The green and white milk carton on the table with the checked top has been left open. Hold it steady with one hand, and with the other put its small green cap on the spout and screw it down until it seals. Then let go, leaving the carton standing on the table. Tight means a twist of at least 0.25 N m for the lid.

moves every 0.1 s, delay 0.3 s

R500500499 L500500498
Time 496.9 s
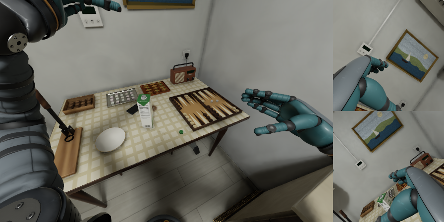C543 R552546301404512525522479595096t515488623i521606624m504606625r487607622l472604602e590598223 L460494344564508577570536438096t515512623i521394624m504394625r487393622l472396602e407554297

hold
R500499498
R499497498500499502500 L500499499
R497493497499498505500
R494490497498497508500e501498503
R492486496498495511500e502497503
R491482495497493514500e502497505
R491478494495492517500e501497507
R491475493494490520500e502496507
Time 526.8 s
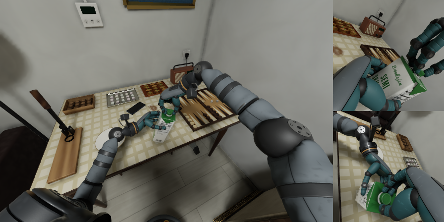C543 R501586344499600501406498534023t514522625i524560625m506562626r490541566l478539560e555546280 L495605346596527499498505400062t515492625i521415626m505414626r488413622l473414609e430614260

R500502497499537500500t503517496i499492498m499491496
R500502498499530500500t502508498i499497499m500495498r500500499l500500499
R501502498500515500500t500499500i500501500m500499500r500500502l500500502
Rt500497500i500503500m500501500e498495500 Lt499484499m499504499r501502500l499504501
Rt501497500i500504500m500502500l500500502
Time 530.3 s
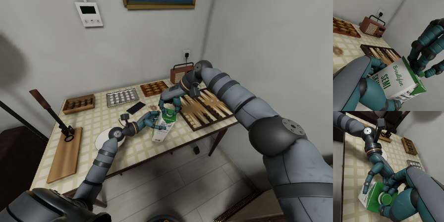C543 R502586343499600501404499526026t515521624i524562625m506563625r490540566l478539560e553547280 L495605346596527499497505400062t515492625i521415626m504414625r488413622l473414609e430614260

R501501497499540500500i500497501
R501502498500539500500t500504500i500501500m500498499
R502502498500538500500t501510499i500499499m500494498r500500499l501500499
R502501498500538500500t501517496i499497498m499491496r500500497l501500497
R502501499500531499500t502520494i499494497m499488495
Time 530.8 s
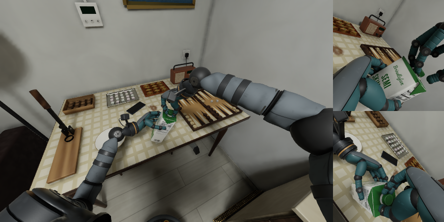C543 R502587343500600500440500580023t515522624i523555625m507566626r490540566l478539560e563534276 L495605346596527499497504400062t516492625i521415626m504414626r487413622l473414609e430614260

R502500499500516499500r500500497l501500497
Rt500510497i499495499m499485495r500500497l501500497
Rt499507498
Rt499508497m499484494r500500497l500500498
R502496498t499505498i500499499m500492497r500500499l500500499e501504501 Lt500481497i500506499m500504499l498505501
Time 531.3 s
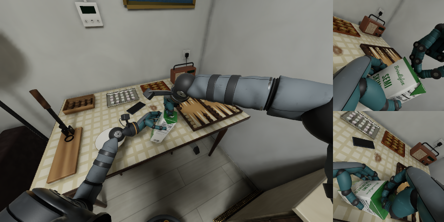C543 R502587343499600500479500598005t517537621i522549622m507565625r490540562l479539556e557526274 L496605345596527498497504400062t515492625i521415626m504414626r487414622l473414609e430614260

R501487497t500501500i500501500m500500499r500500501l500500501e503505501 Lt500480497
R502477498t500500499i500502500m500502500e503501500
R502469498t500498500i500502500m500502499 Lt500480498i500506500
R500472499500497500500t500493501i501511501m500506500r500500502l500500502 L500499499499500499500i500507500r501502500l500505501
R497484501500489500500t499485503i501517503m500510500 L500496498499500498500
